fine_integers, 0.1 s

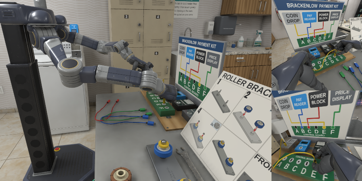R 647 -371 83, 8 67 -74, 100 -6 6, 6, tips 15 32 124, 16 62 126, 6 43 72, -10 40 65, -22 39 58. L 565 -193 139, -5 -57 -82, -100 9 0, 72, tips 15 12 123, 15 -106 124, 6 -44 75, -10 -40 66, -21 -39 60. Base. Camera 338 -1152 426, 18 92 -35, 98 -20 0
64671,-37051,8264,-18474,-17863,-7685,556,1461,3185,12429,1562,6154,12567,626,4328,7238,-986,4031,6520,-2182,3872,5812,56512,-19269,13926,17807,-19470,5568,7193,1510,1227,12300,1537,-10555,12376,599,-4379,7459,-976,-3989,6610,-2147,-3903,5989,0,0,0

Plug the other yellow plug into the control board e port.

64646,-36931,8236,-18453,-17843,-7705,0,1501,3589,12429,1607,5622,12566,578,4340,7396,-990,4022,6629,-2158,3861,5946,56487,-19264,13926,17806,-19473,5569,7168,1501,1195,12310,1561,-10563,12422,586,-4312,7539,-978,-3994,6592,-2131,-3904,5986,3,-6,3
